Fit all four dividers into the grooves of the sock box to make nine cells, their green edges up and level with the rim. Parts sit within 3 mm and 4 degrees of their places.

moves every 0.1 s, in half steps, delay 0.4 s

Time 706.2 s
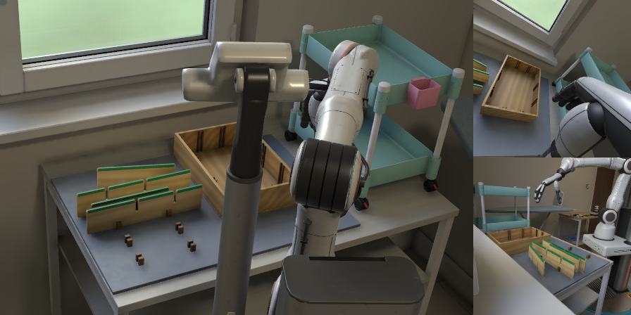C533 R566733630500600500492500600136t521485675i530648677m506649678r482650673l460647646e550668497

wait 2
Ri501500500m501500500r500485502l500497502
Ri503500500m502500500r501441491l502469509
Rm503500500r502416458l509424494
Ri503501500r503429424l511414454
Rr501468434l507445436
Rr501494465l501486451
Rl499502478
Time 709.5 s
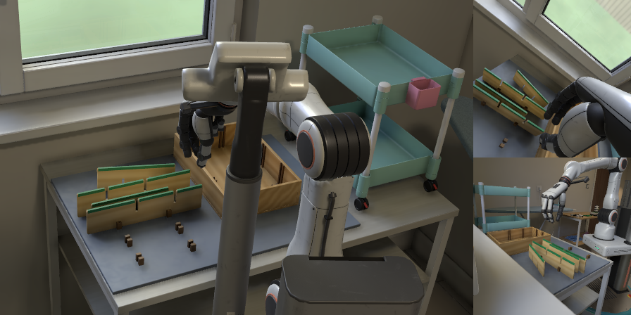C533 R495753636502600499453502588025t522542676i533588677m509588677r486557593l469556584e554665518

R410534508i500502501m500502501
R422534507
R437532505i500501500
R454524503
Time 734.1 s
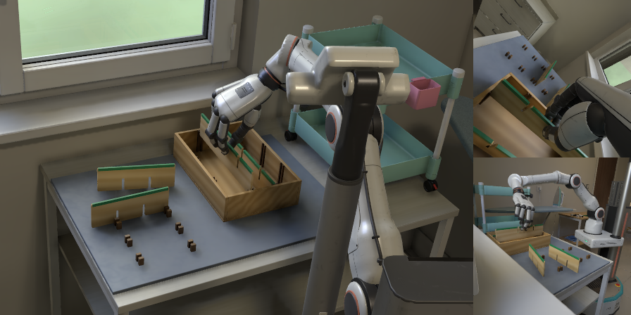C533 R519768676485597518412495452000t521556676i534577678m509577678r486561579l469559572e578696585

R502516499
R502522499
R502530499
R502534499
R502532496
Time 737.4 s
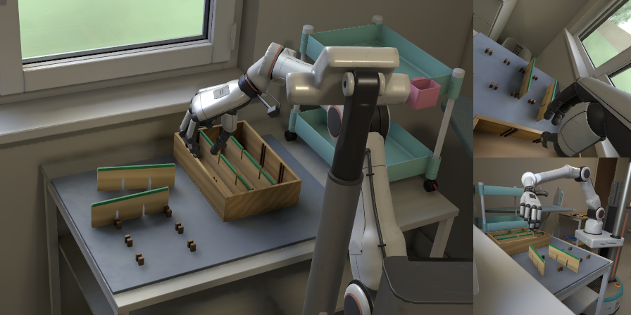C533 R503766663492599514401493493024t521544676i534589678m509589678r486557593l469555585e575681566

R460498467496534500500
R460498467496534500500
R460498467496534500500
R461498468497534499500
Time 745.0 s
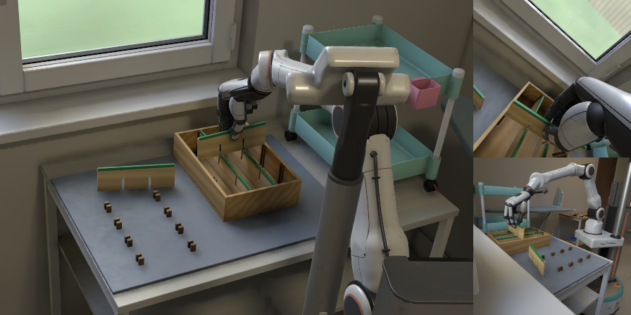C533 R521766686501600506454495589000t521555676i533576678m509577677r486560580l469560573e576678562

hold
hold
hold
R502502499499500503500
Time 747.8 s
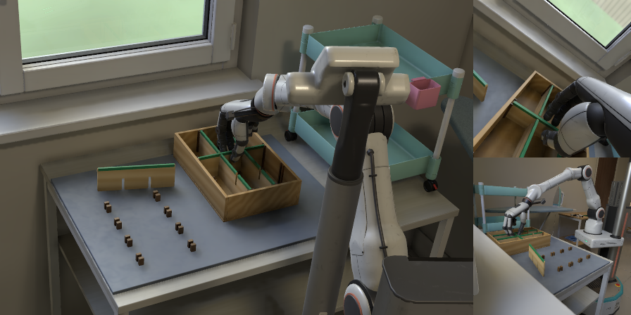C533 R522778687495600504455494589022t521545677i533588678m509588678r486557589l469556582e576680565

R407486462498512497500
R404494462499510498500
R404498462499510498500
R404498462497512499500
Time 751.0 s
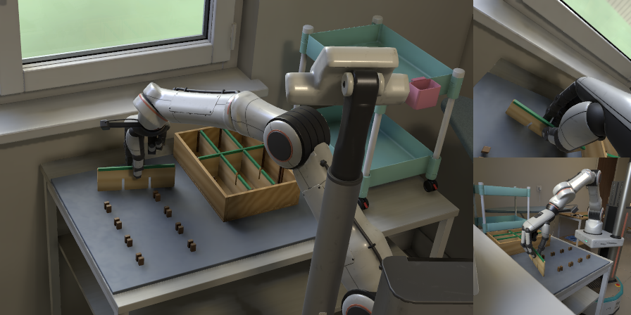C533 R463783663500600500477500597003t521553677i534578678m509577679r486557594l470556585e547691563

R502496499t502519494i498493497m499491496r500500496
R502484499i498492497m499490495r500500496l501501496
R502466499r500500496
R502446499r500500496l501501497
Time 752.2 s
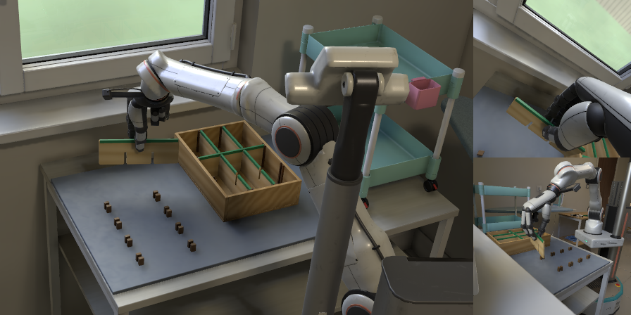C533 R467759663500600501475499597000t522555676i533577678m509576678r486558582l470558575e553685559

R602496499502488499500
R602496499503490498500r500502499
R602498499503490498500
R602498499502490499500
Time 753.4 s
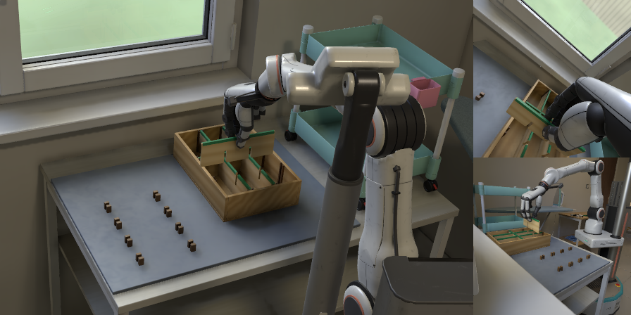C533 R529757665501600507454494589000t522555676i533577678m509576678r486561579l469559572e584668540

hold
hold
hold
R501504497501494497500
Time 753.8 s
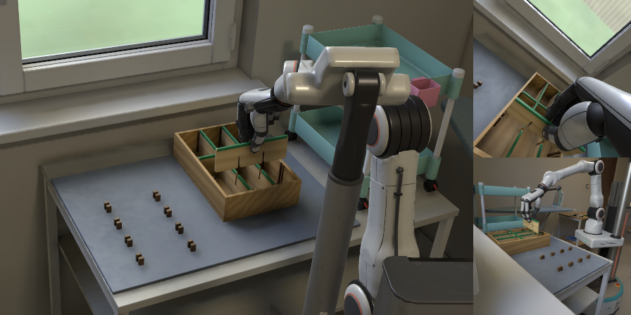C533 R534760665502600507453495588000t522555676i533577678m509576678r486561579l469559572e585668540

R501510497501490497500
R501510497501494497500
R501508497
R501510497t501516495m499489495
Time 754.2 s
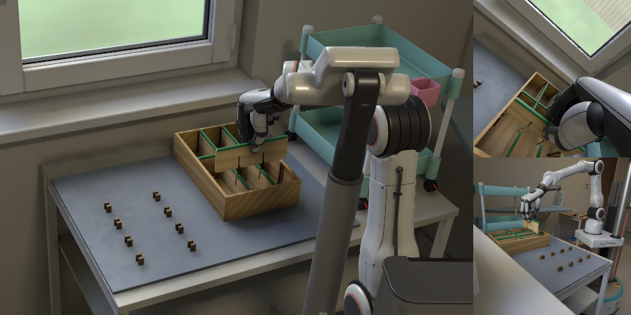C533 R534760665502600507452495588000t522555676i533577678m509576678r486561579l469559572e585668540

R501512497
R498510497
R495506496
R498508497499500503500
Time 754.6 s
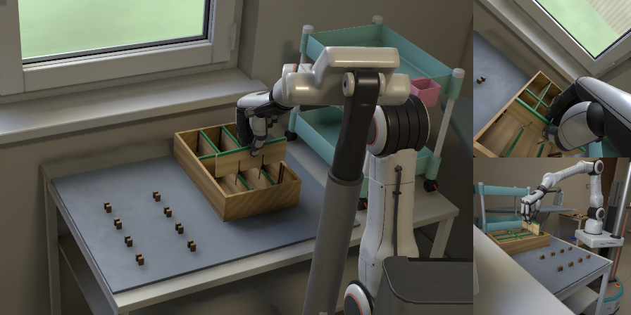C533 R534763665504600507450495586000t522555676i533577678m509575678r486561579l469559572e585669541

R504510500499500506500
R507514500497500507500
R507514500
R506508501499500503500
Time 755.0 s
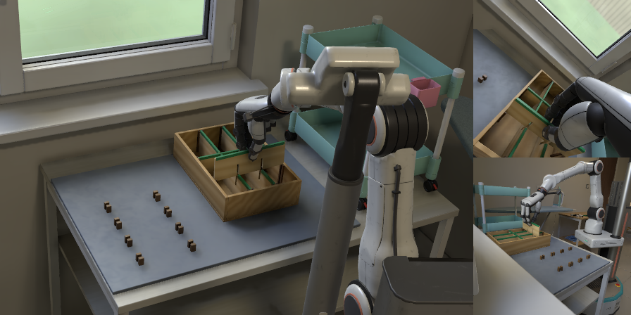C533 R533765664503600507449495586000t521555677i533577678m509575678r486561579l469559572e584669542

hold
hold
hold
R502502499
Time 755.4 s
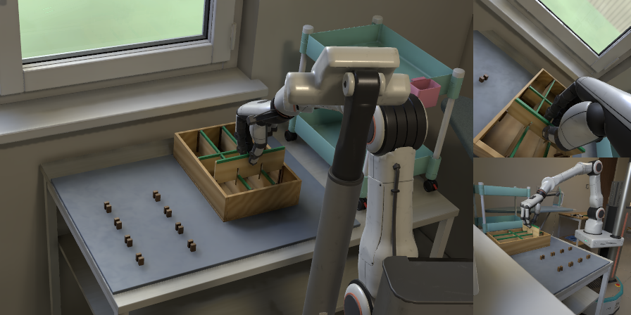C533 R534769665500600506449495586000t521555677i533577678m509575678r486561579l469559572e584669543

R502508499498498501500
R502518499
R502524499
R502530499
R501532497
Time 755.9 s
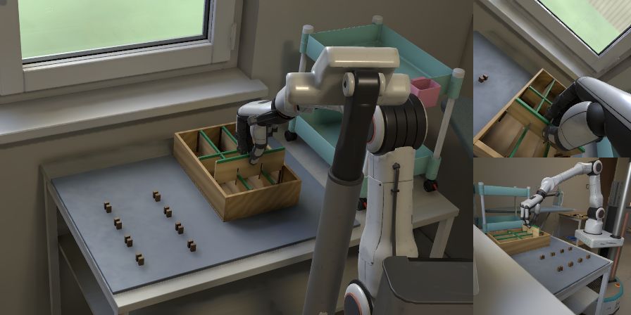C533 R534769665500600506449495586000t521555677i533577678m509575678r486561579l469559572e584669544

R501532497
R502528499
R503520498
R503512498t500512496i499494498m500492496
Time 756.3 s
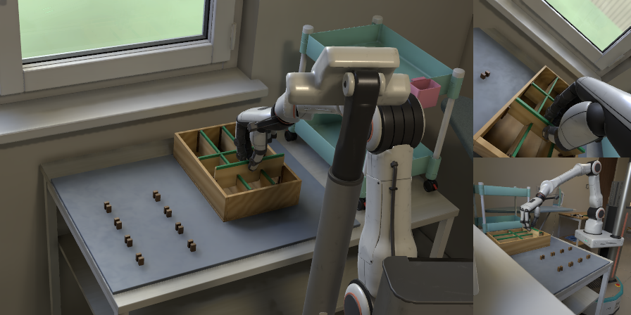C533 R534775665499600505449496586000t521555677i533577678m509575678r486561579l469559572e584670547

R501506497t500504499i500498500m500497499
Rt500499500i500501500m500501500
Rt500499500
Rt500499500i500502500m500502500
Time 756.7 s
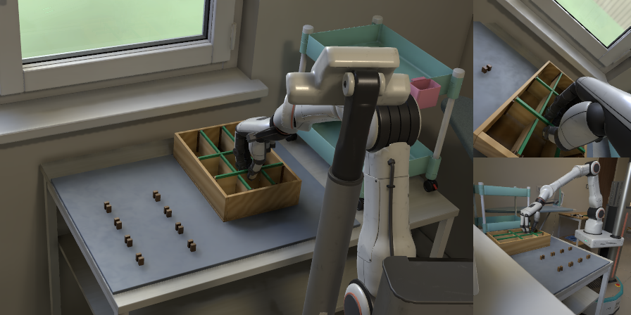C533 R534781665499600505449496586000t521555677i533577678m509575678r486561579l469559572e583671549

Rt500498500i500503500m500502500
R502498499t500495500i500506500m500508500r500499502l500499502
Rt500493500i500506500m500509500
Rt500496500r500497508l501497507
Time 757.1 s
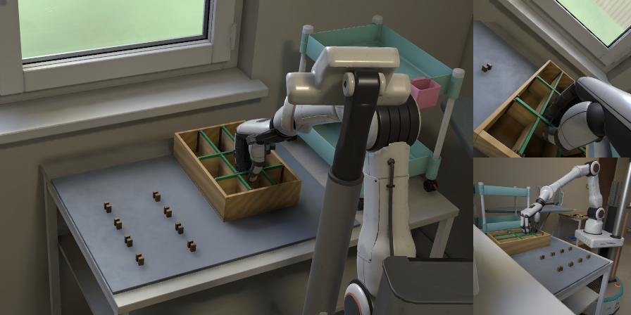C533 R534782665499600505449495586003t521553677i533578678m509577678r486561579l469559572e583671549

Ri500502500r500498506l501498504
R502496499i500501500l501498508
R502482499t500497500i500504500m500503500r500500503
R502464499t500499500i500502500m500501500l501499505
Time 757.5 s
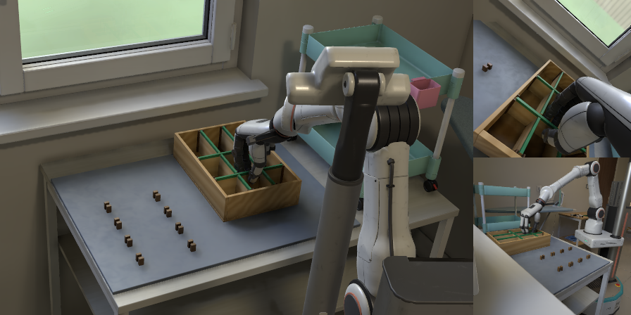C533 R534782665499600505449495586016t521547677i533584678m509585678r486560581l469558574e583671549

R501440497t500494500i500507500m500506500r500500503
R503424493t500489500i500511500m500510500r500500503
R506414484t500484500i500515500m500515500r500500503l500500501
R512414471t500486500i500513500m500513500r500500503
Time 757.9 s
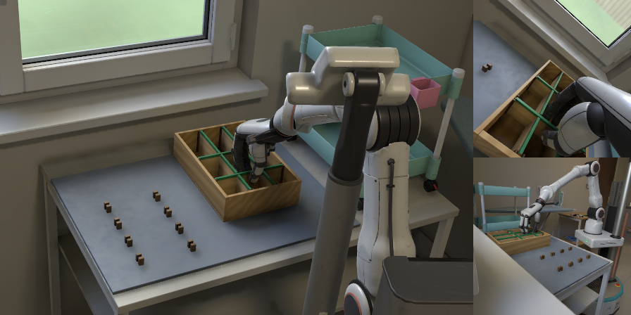C533 R534780665499600505449495586021t521545677i533587678m509588679r486558588l469556582e583671547

R517426456r500499502
R520440447
R519458448
R517470456
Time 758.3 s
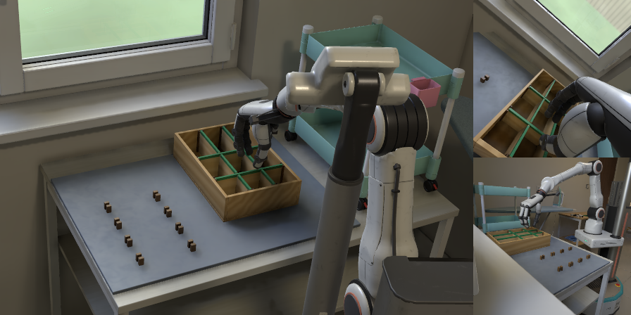C533 R535763663499600505449495586047t521532677i533601678m509600679r486558592l470555584e586668538

R514482467
R509490480
R505496490
hold
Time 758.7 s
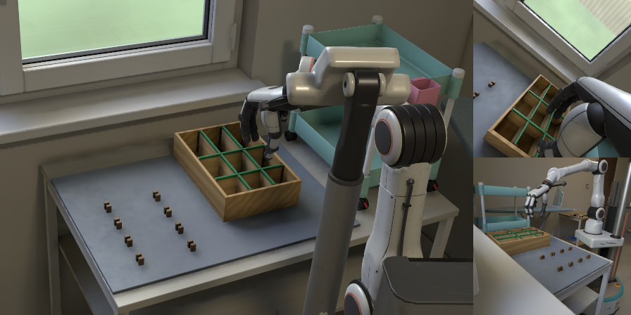C533 R538751652499600506449494586057t521527677i534606678m509606679r486557594l470555585e590666525

hold
hold
hold
hold
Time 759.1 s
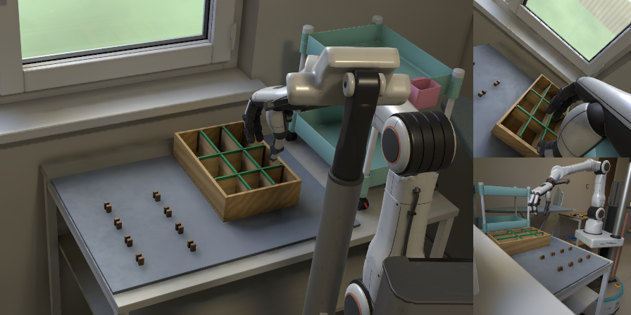C533 R540749648499600505449495586058t521527677i534606678m509606679r486557594l470555585e591666523

hold
hold
hold
hold
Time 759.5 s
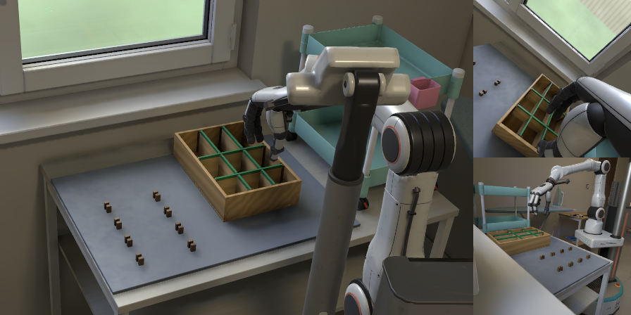C533 R540750648499600505449495586058t521527677i534606678m509606679r486557594l470555585e591666523

hold
hold
hold
hold
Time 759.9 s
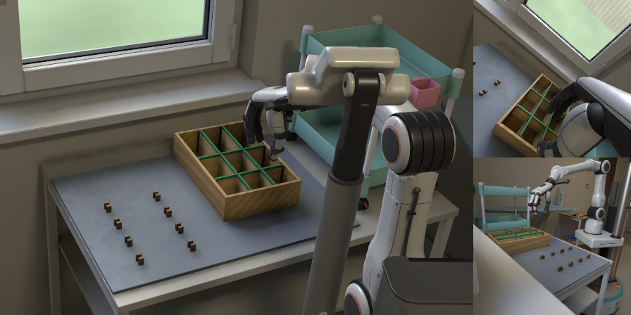C533 R540750649499600505449495586058t521527677i534606678m509606679r486557594l470555585e591666523

hold
hold
hold
hold
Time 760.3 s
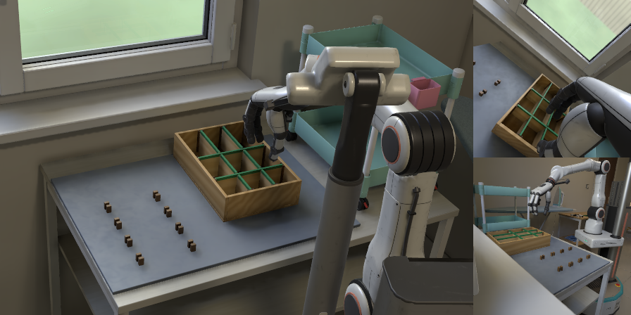C533 R540750649499600505449495586058t521527677i534606678m509606679r486557594l470555585e591666523

done
